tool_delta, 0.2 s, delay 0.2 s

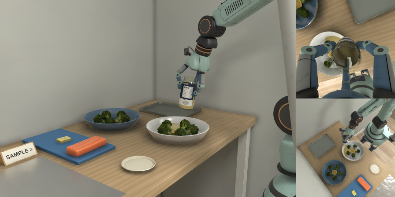R 157 225 1144, -27 93 27, 96 27 1, 53, tips 0 -33 146, 29 18 146, -31 20 146. Base. Camera 1238, 0 23 97, 100 1 0

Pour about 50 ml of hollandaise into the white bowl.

R519587498481506524485t500530487i465479480m537477479
